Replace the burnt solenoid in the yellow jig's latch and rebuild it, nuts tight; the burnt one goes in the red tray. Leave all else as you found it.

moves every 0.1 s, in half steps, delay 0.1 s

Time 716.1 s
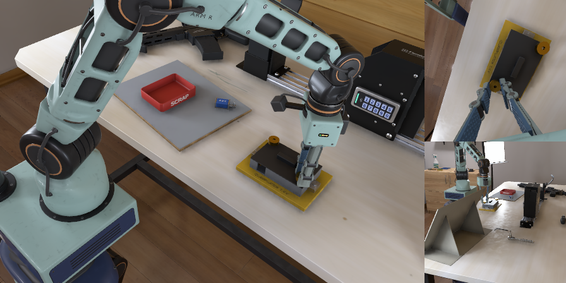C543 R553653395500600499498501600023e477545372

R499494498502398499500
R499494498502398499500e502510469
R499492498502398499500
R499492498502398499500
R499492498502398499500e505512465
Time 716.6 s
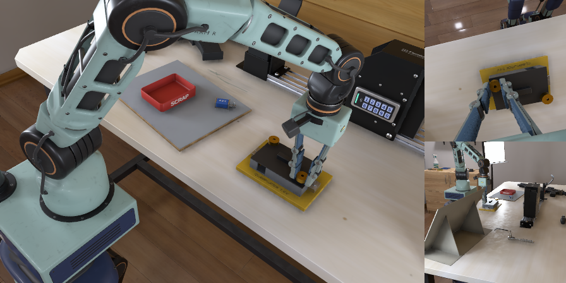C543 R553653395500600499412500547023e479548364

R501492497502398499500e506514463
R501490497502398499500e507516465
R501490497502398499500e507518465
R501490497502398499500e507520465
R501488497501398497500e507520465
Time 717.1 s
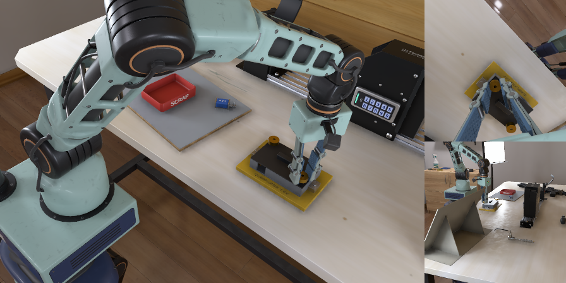C543 R552653395500600500407500462023e481552356

R501494497501398497500e508524464
R501500497500404500500
R501502497500440500500
hold
hold
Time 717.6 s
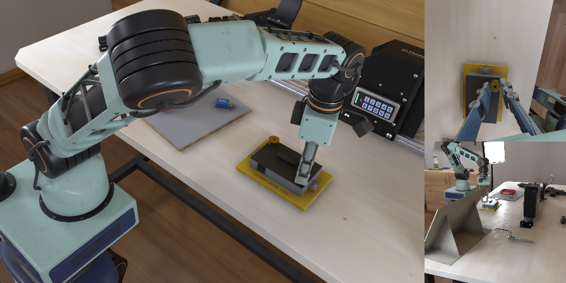C543 R553651395500600500467500406023e483557348

hold
R500498500
R500494500
R500486500
R500478500500504500500
R502474499500518500500
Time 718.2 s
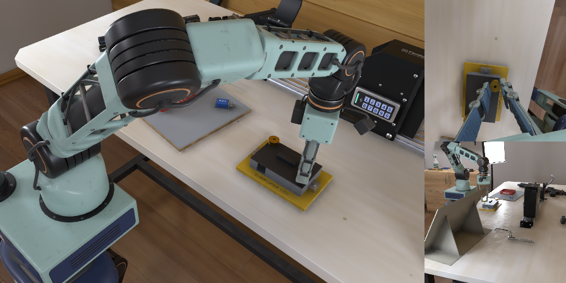C543 R553650395500600500467500406023e482556348

R503476497499536503500
R508486494499562503500
R513494490500586500500e495486524
R518498486500598500500e499488522
R523498482500602500500e502488525
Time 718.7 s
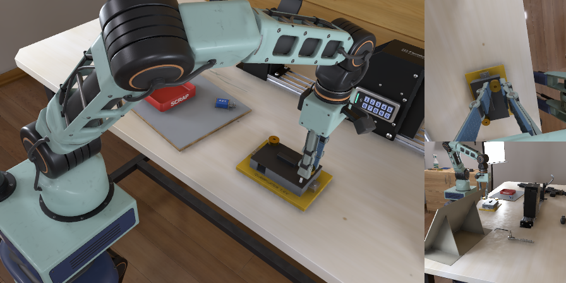C543 R555645393500600500422500438023e480552354

R526500480498602501500e507492525
R528502475498602501500e510498524
R530506474500602500500e513502521
R532512473500602500500e516504517
R528524475498602501500e520508516
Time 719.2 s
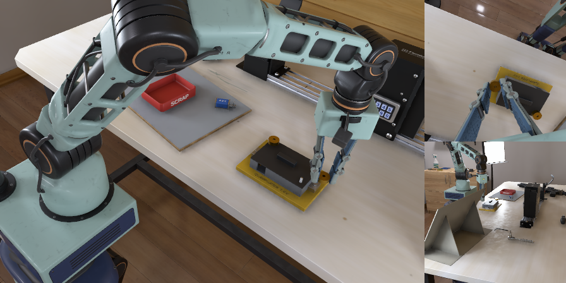C543 R563646387500600500405500530023e483552360

R524538479498602501500
R520550485499602498500
R517554488499596498500
R511550491500578500500
R506542493500556500500
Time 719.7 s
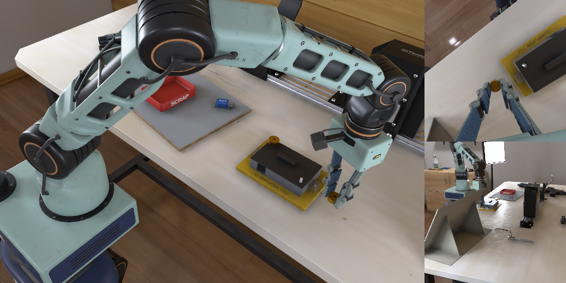C543 R568658382500600500467500594023e490555364

R503534497499530498500
R500526500499510498500e509510496
R500518500
R499512498
R500504500501500502500
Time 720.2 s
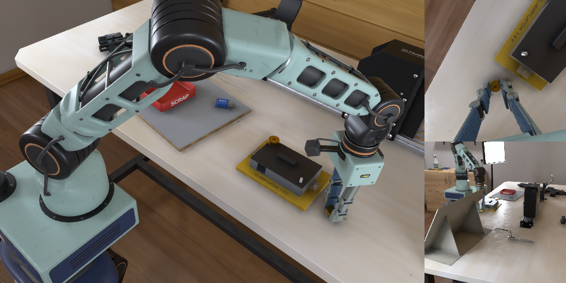C543 R569665381501600500486500599023e491557364

hold
hold
R498504501500500500514
hold
hold
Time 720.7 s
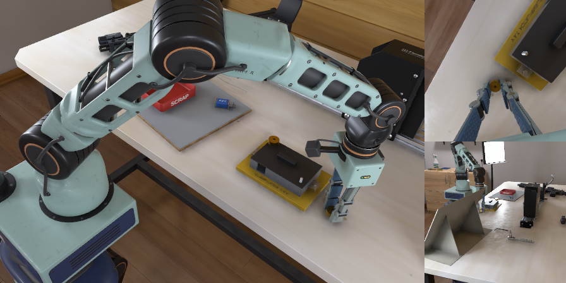C543 R569665381500600500487500599029e492557364

hold
hold
R502494499
R500488500
R500476500
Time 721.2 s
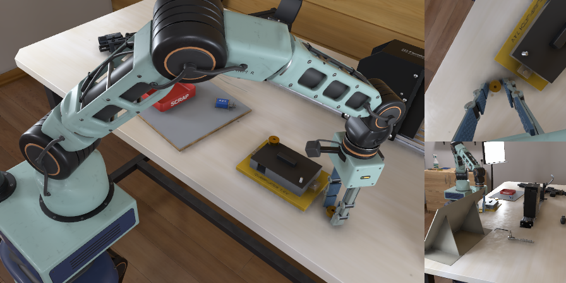C543 R569664381500600500487500599038e491557364

R499464503500502500503
R496452506500512500500
R491446515500526500500
R481444532498552501500
R469448550499576503500
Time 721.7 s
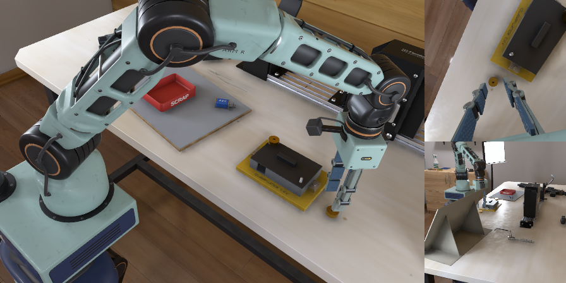C543 R567651385500600500509500600041e486551369

R458460566501590502500e464466544
R450472576500596500500e461468545
R446484584498600501500e462472549
R446494588499600503500
R447500585501600502500
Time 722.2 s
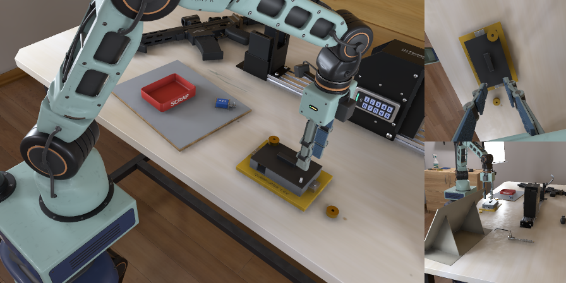C543 R554645406500600500584500555041e475543382

R446504584501598502500
R453510572501596502500
R464516559500590500500
R475514539500568500500
R484510524500542500500
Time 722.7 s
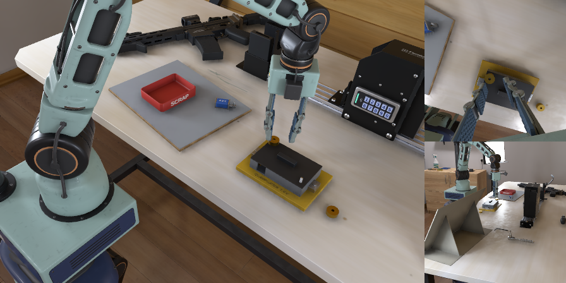C543 R543647424501600500597499475041e470540392

R491506510501520502500
hold
hold
R500506500500500500500
R500514500
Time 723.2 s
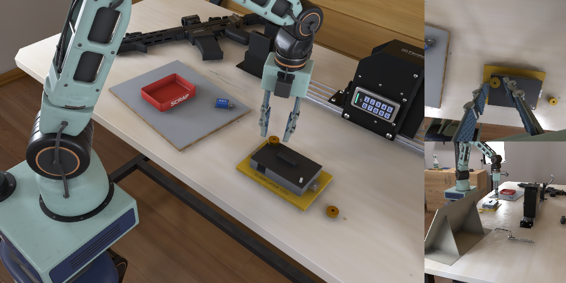C543 R541648425500600500594500467041e470540393

R500522500e513504495
R502524499
R502520499
R500514500
hold
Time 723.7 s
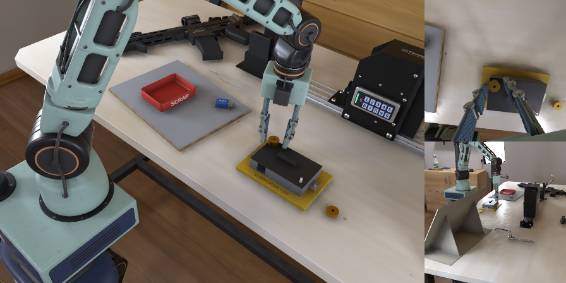C543 R542654425500600500594500466041e472541392

hold
R500500500500500500460
hold
hold
hold
hold
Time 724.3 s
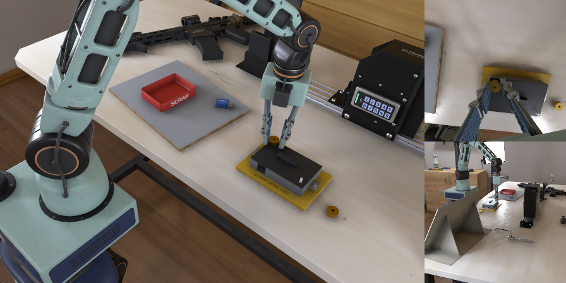C543 R541654425500600500594500467024e473541392

hold
hold
hold
R502498499500456500500
R502498499502412499500
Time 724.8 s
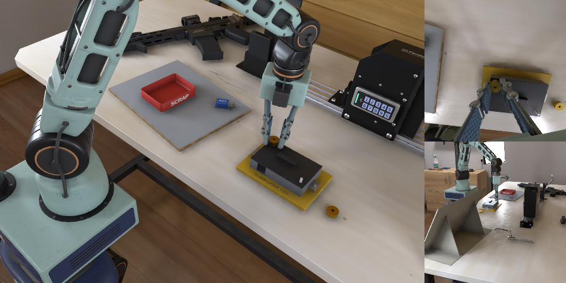C543 R541654425500600500596500471023e473541392

R502498499502398499500
R500498500502398499500
R500498500502396499500e508504477
R500498500502396499500
R500498500502396499500
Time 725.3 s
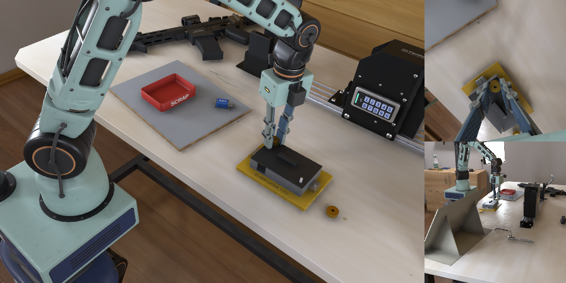C543 R542654425500600500584500554023e474542388

R500498500502396499500
R499498498502394499500e509504475
R499498498502396499500
R499498498502396499500
R499498498502396499500
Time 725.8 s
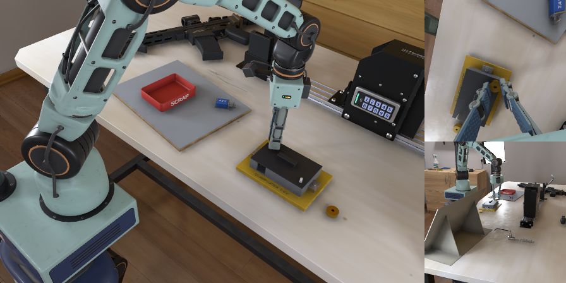C543 R542654425500600499502501600023e477543383

R499498498503396501500e511510469
R499498498503396501500
R499496498503398501500
R498496496502396499500e516512467
R500496496502396499500
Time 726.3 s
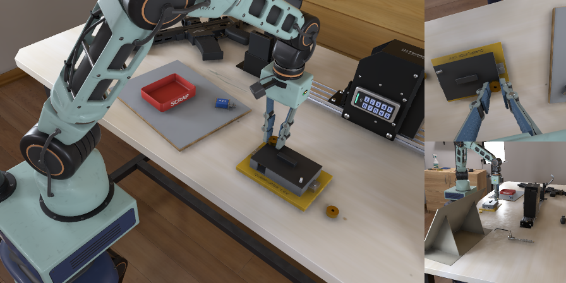C543 R542654426500600500418500557023e480546376

R500496496503398501500
R500496496500396500500
R500496496500396500500e521524463
R500496496500398500500
R500496496502396499500
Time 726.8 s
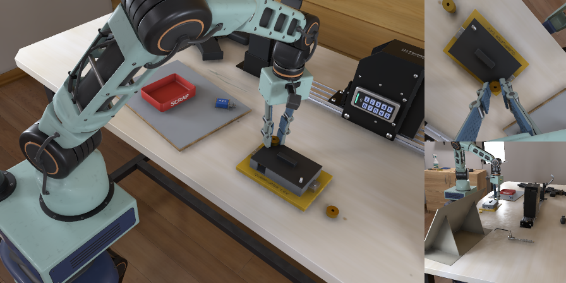C543 R541654426500600500407500462023e485551367

R501496497502396499500
R503496497502396499500e524534464
R503496497502396499500
R503496497502404499500
R503496497502440499500
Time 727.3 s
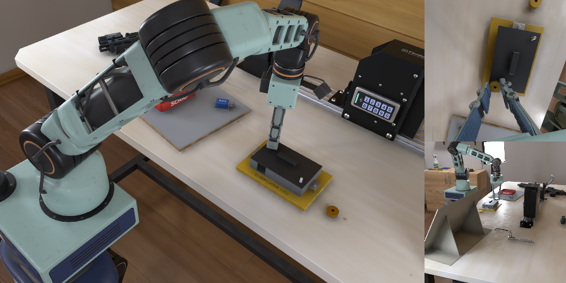C543 R541654426500600499481499402023e492559358

hold
hold
hold
R503496497502500499512
hold
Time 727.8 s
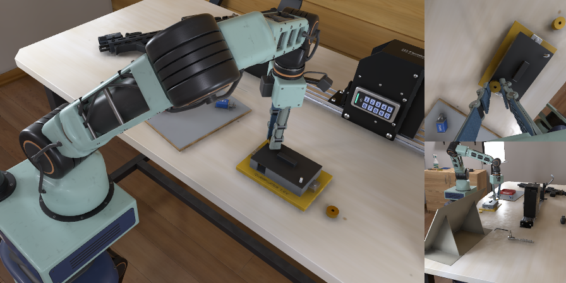C543 R541654426500600500507500400023e493562356

hold
R498500501500502500500
R499500503500526500500
R498500501500570500500e486480519
R498500501498602501500
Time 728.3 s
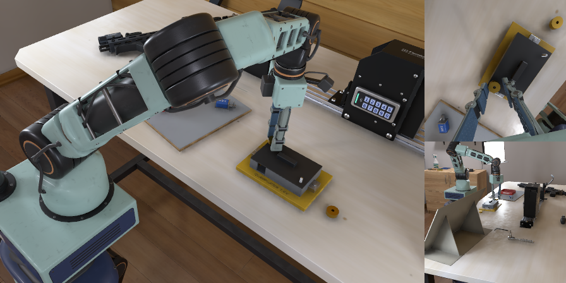C543 R542654425500600500492500400035e491559357

R498502501498610501500
R501500502500610500500e477468534
R500500500500612500500
R500500500500612500500
R501500502498612501500
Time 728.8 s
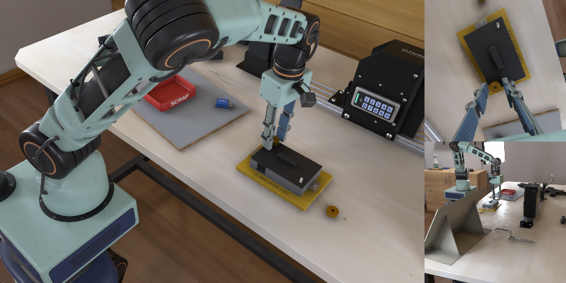C543 R541654425500600500410500457035e484550367

R500500500499610503500e483482531
R500500500500610500500
R499500498500612500500
R498498501498610501500e484486529
R500500500498610501500
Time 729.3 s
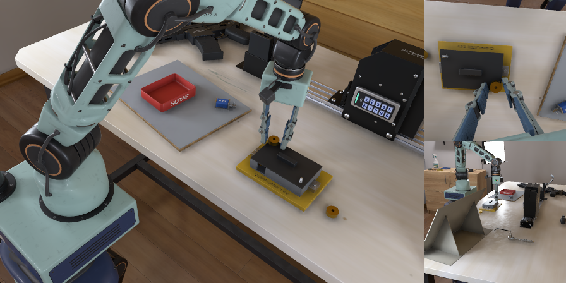C543 R541654425500600500412500548035e480546375

R502500499500610500500
R500500500500612500500
R500500500498610501500e490494522
R500500500498610501500
R500500500500612500500
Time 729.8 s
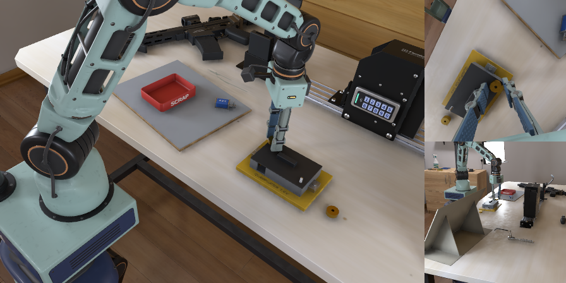C543 R542654425500600500499500600035e477543383

R500500500500610500500
R500500500500610500500
R500500500498612501500e496496515
R500500500498612501500
R502500499500610500500
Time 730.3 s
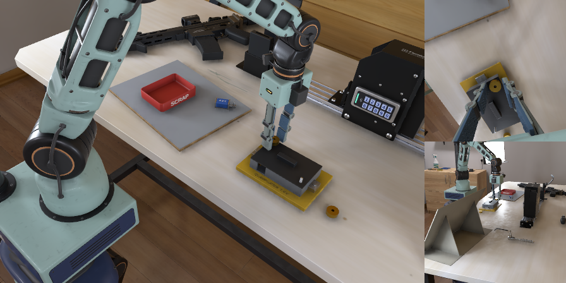C543 R541654425500600500592500540035e474542389

R501500502500610500500
R498500501498612501500
R500500500498612501500
R500500500500586500500e496498506
R500500500500540500500
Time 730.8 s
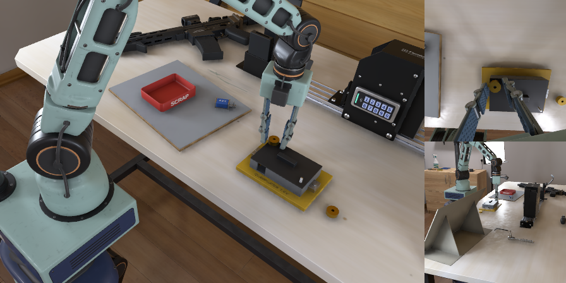C543 R542654425500600500581500442035e472541394

R499500498500510500464
hold
hold
hold
hold
